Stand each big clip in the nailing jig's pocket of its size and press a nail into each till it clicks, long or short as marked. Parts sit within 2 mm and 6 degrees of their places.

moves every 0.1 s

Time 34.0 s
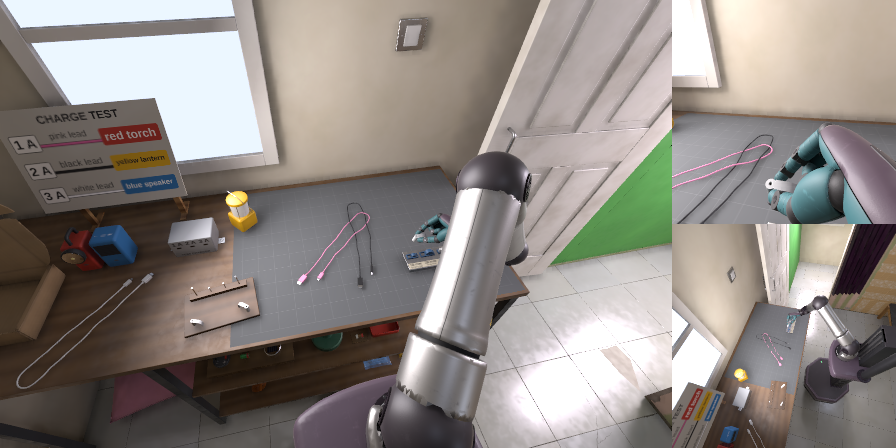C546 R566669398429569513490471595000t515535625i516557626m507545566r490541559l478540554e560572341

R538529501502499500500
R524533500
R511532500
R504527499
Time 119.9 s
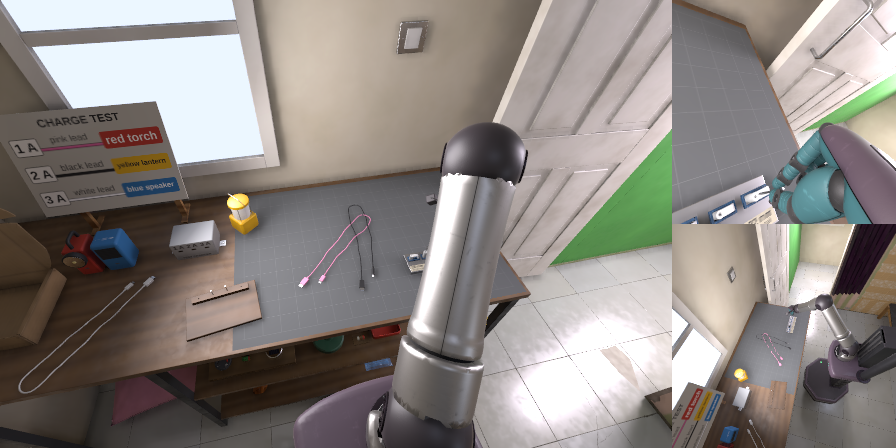C546 R598675404506600499562498578000t514537625i517550625m507544572r490540564l478540558e548556334

hold
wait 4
R499500499
hold
hold
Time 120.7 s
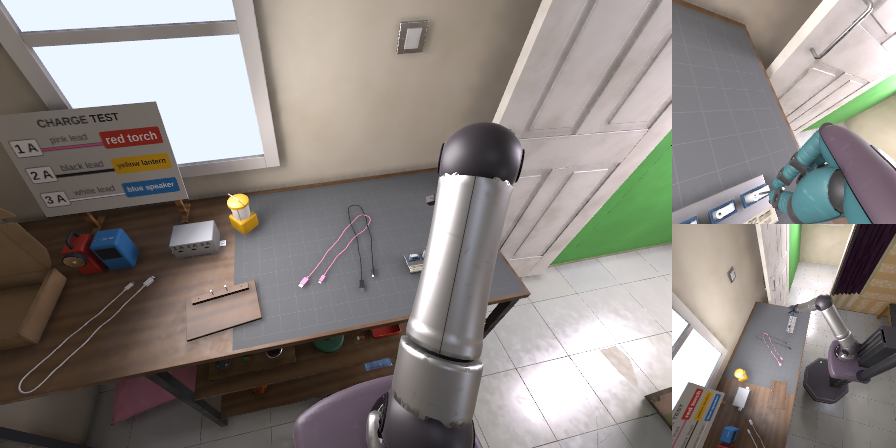C546 R597676404506600499562497578000t514537625i517550625m507544572r490540564l478540558e547556334

R499499499
hold
hold
R500502499497500500500e522501493
R501502500495500501500e540501485
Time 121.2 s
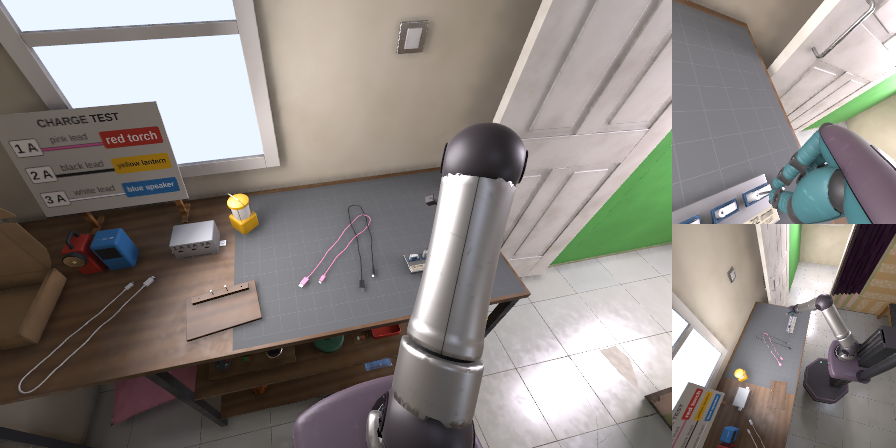C546 R597676404506600498562498578000t514537625i517550625m507544572r490540564l478540558e548556334

R502501501
hold
R500500500500500501500
R499501499
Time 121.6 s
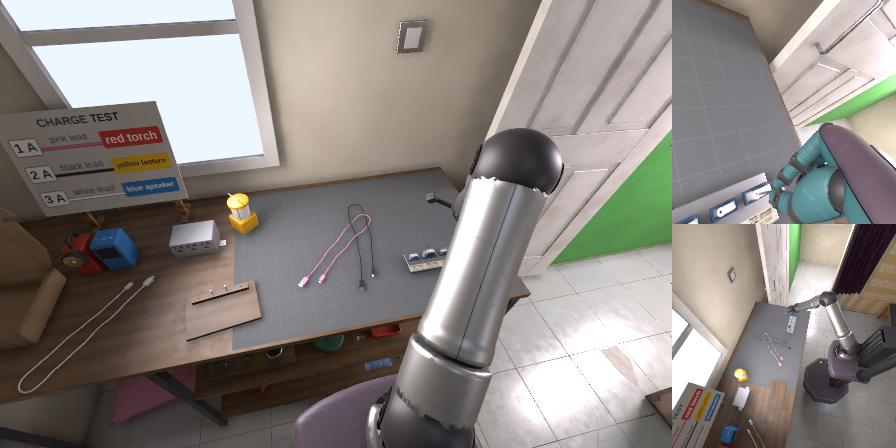C546 R598676404505600494563502578000t514537625i517550625m507544572r490540564l478540558e557556330

R500502499
R500503499
R499505499
R499506499
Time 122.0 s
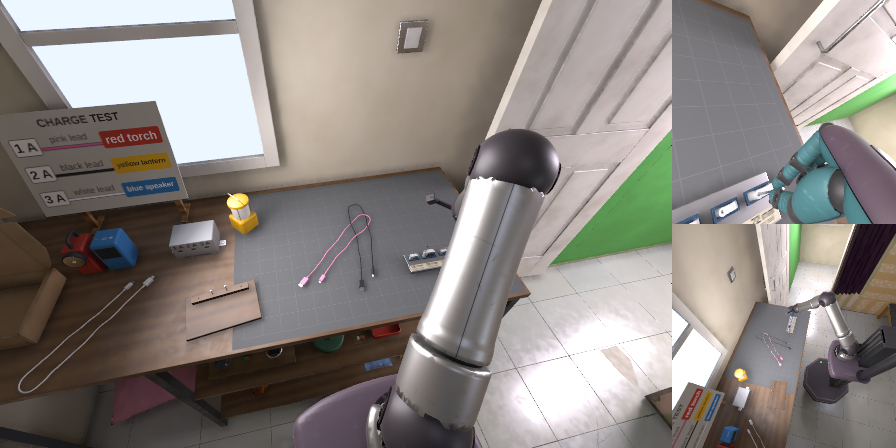C546 R597677404504600494563502578000t514537625i517550625m507544572r490540564l478540558e557557331

R499507499
R500508499
R500508499
R500507499
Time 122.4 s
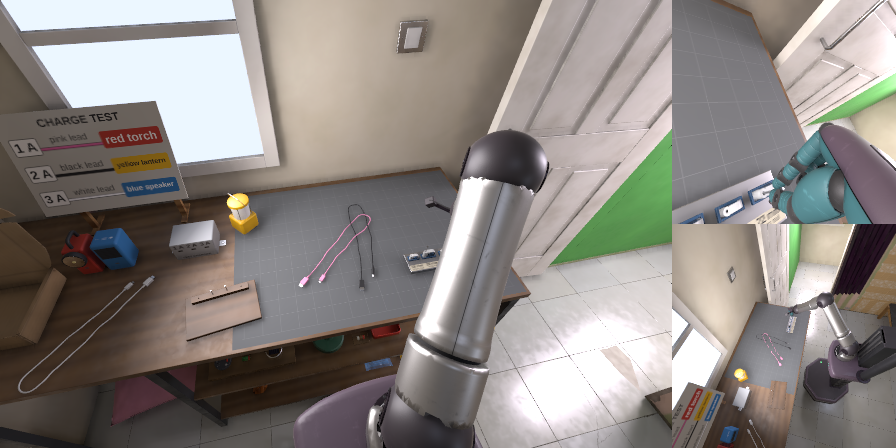C546 R597680404504600494563502578000t514537625i517550625m507544572r490540564l478540558e556559333

R500504499
hold
R500500499
hold
hold
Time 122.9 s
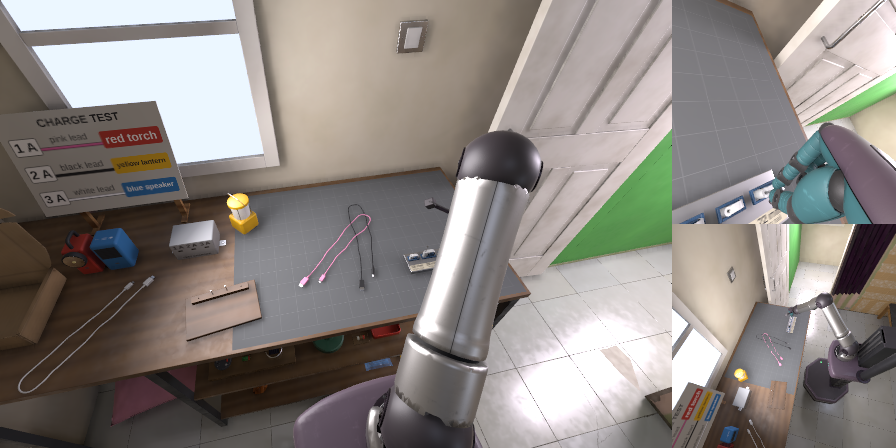C546 R598681404504600494563502578000t514537625i517550625m507544572r490540564l478540558e555560335

Rt501502499
Rt500501500i500501500
Rt500498500i500502501
Rt500496500i499505501
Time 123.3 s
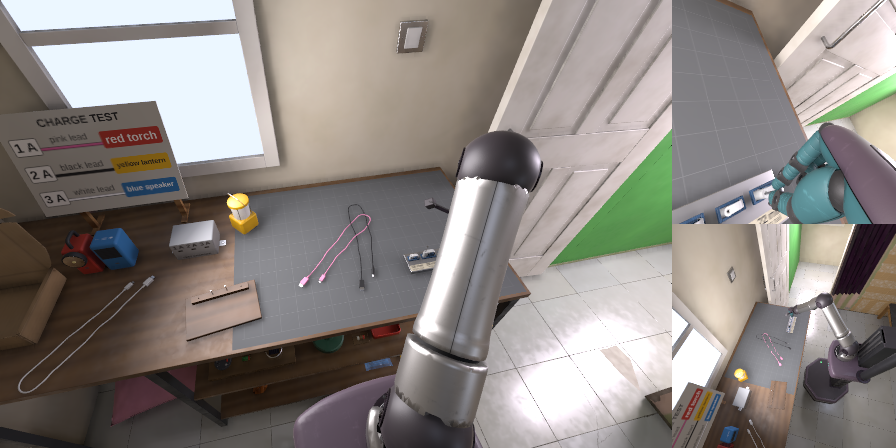C546 R598681404504600494563502578000t514534625i517550625m507544572r490540564l478540558e555560335

Rt500492499i498514501m500500501l500500501
Rt501494499r500500501
Rt501500500i499507500m500500502
Rt501504500i500501499r500500502l501500501
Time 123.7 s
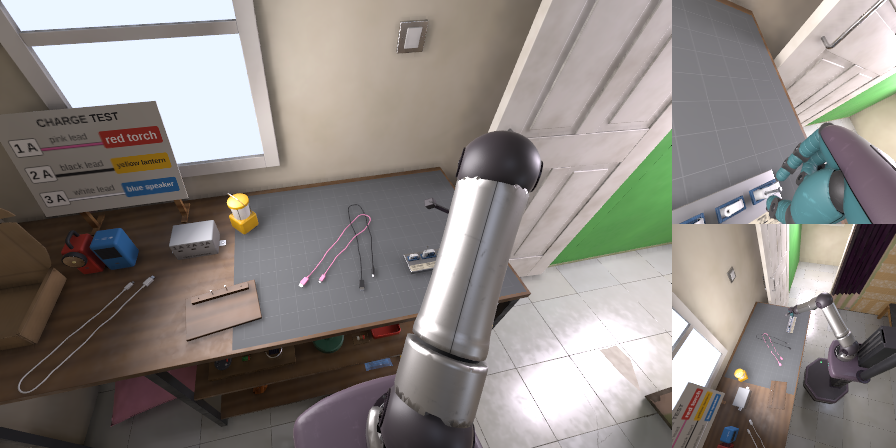C546 R598681404504600494563502578008t515530624i515562626m507544573r490540565l478540558e555560335

R500497499
R500493499
R500487499
R499481499
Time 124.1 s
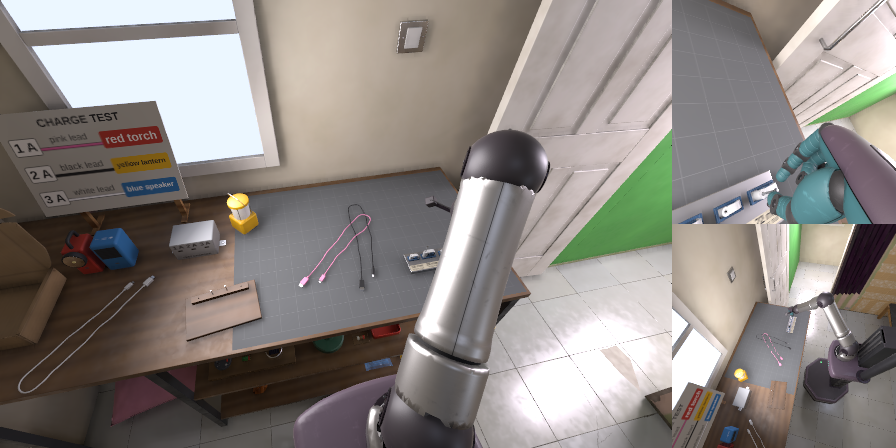C546 R598680404504600494563502578004t515533624i516560625m507544574r490540566l479540559e556559333

R498474498500499500500
R495467498500498500500
R485465496501496502500
R467469494503494504500e500476474
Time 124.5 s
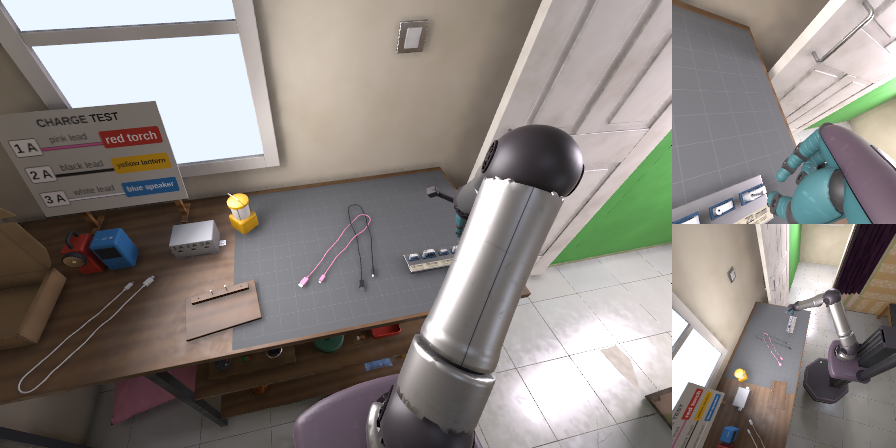C546 R595669403503600495560502580004t515533624i516560625m507544574r490540566l479540559e558553326

R452477492505492508500e494477476
R443485491508491512500e492480479
R444492490510491516500e497486481
R449496490511492518500
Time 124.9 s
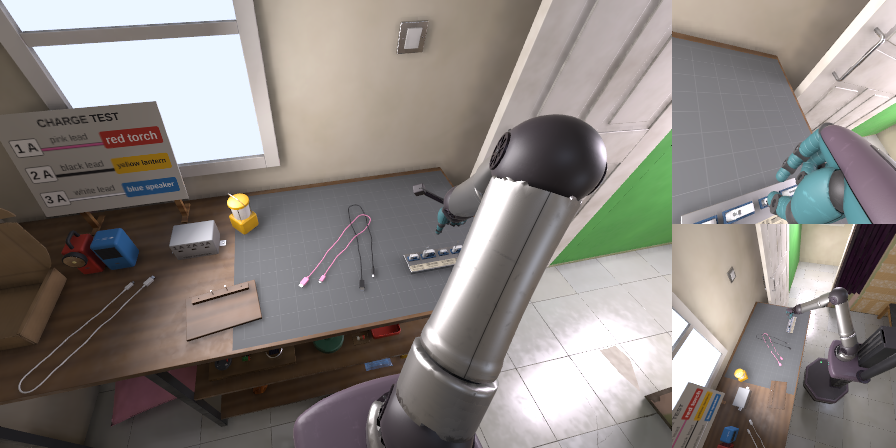C546 R578664402492600503553502585004t515533624i516560625m507544574r490540566l479540559e556546318

R454498490511492519500
R458498491511492520500
R460499492510492520500e533505485
R460499492510492521500e535509487
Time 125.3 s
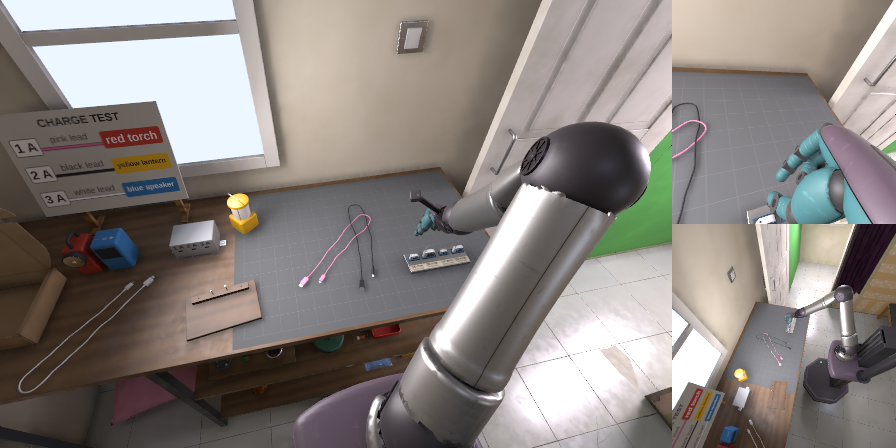C546 R561663399467593515543501590004t515533624i516560625m507544574r490540566l479540559e562545313

R457499491509491520500e531511491
R451499489508489520500e526512495
R444498488506488516500e515509501
R438499487503487511500e501504507
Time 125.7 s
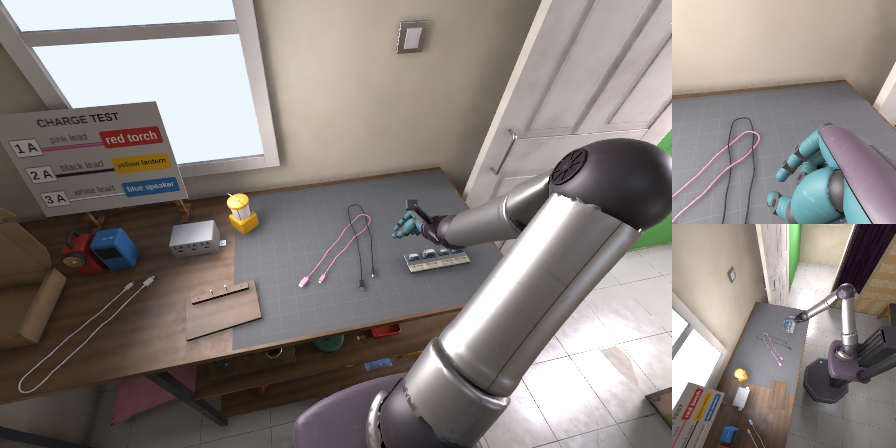C546 R542662396446583517531501595004t515533624i516560625m507544574r490540566l479540559e570548311

R433498487502486505500
R432498487501485502500
R431498487501484500500
R432498486500484500500
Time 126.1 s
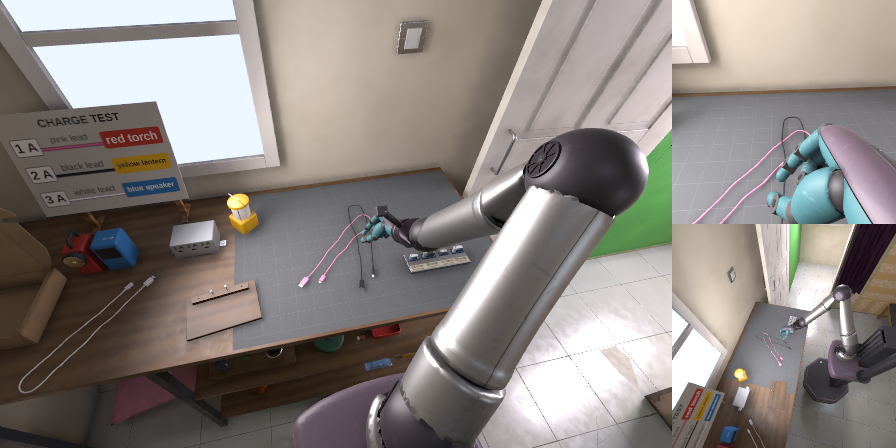C546 R519662392442581508514500599004t515533624i516560625m507544574r490540566l479540559e565548315

R432499486500485500500
R433499485500485500500
R432500485500485500500
R432500484500485500500
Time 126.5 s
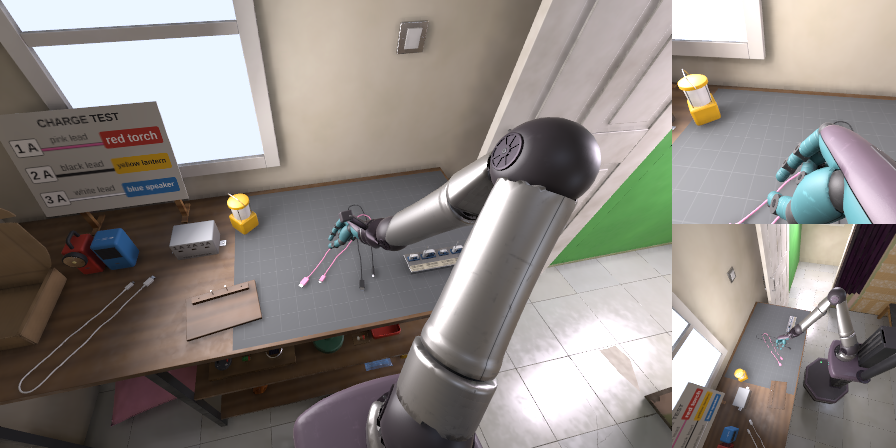C546 R499662388442581499498501600004t515533624i516560625m507544574r490540566l479540559e557548320

R433500484500485500500
R433501484500485500500
R433501484501485498500
R433500484502486493500
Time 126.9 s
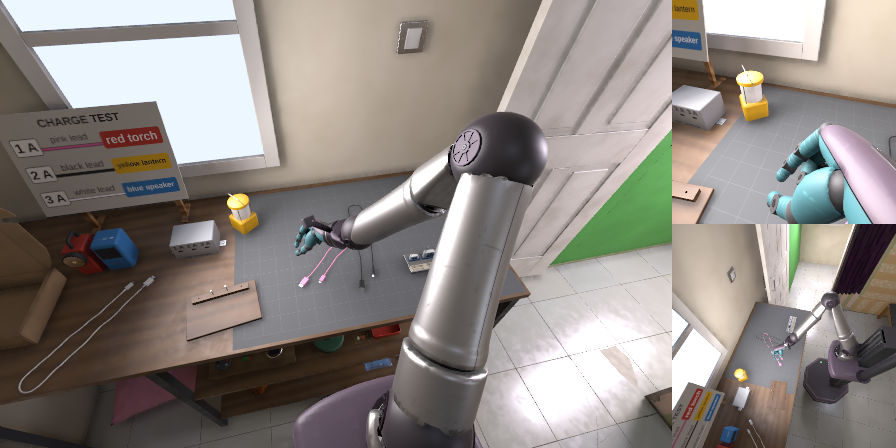C546 R473662382444582487478501598004t515533624i516560625m507544574r490540566l479540559e548549327

R436500484504487488500
R441499485506489484500
R447500485507490481500
R451499486508491480500
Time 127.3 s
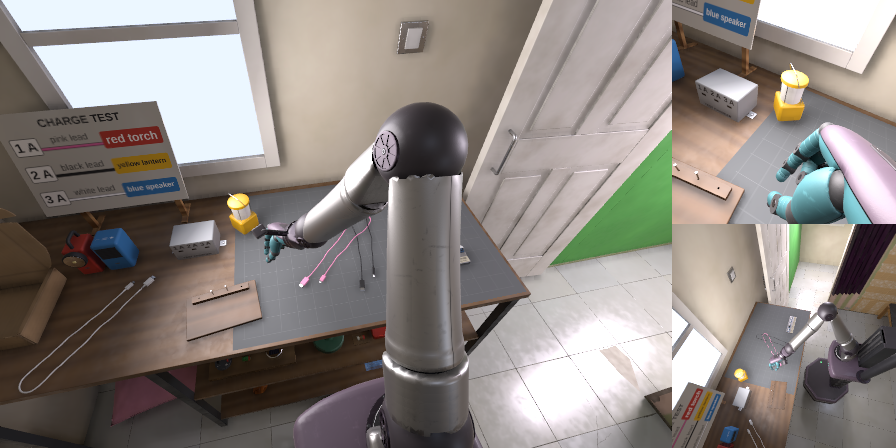C546 R454663377463592486465501594004t515533624i516560625m507544574r490540566l479540559e524545325

R452499486509491480500
R451500485509491480500
R447500483510491481500
R441501481510491482500
